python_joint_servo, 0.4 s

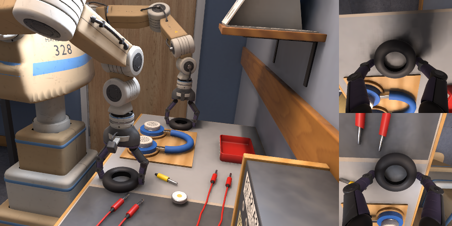R joints 104 31 -126 111 -59 -1 -13, 356 -251 13, 0 0 -100, -100 0 0, 91, tips 0 -54 146, 0 54 147. L joints 100 10 -126 74 -58 16 -23, 460 182 13, 0 0 -100, 100 0 0, 91, tips 0 53 146, 0 -54 147. Torso joints 442. Base. Camera 557 -835 419, -14 93 -34, 98 17 6
right.servo_j([1.809, 0.535, -2.198, 1.934, -1.022, -0.019, -0.233])
right.gripper.move(0.091)
right.move_thumb(0.000, -0.054, 0.146)
right.move_index(0.000, 0.054, 0.147)
left.servo_j([1.741, 0.170, -2.200, 1.292, -1.011, 0.281, -0.404])
left.gripper.move(0.091)
left.move_thumb(0.000, 0.053, 0.146)
left.move_index(0.000, -0.054, 0.147)
torso.move(0.442)
base.move(0.000, 0.000, 0.000)

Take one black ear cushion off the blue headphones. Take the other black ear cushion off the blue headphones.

right.servo_j([1.796, 0.545, -2.171, 1.936, -1.046, -0.029, -0.235])
right.gripper.move(0.100)
right.move_thumb(0.000, -0.059, 0.146)
right.move_index(0.000, 0.060, 0.148)
left.servo_j([1.744, 0.171, -2.199, 1.294, -1.013, 0.283, -0.403])
left.gripper.move(0.100)
left.move_thumb(0.000, 0.058, 0.146)
left.move_index(0.000, -0.060, 0.147)
torso.move(0.441)
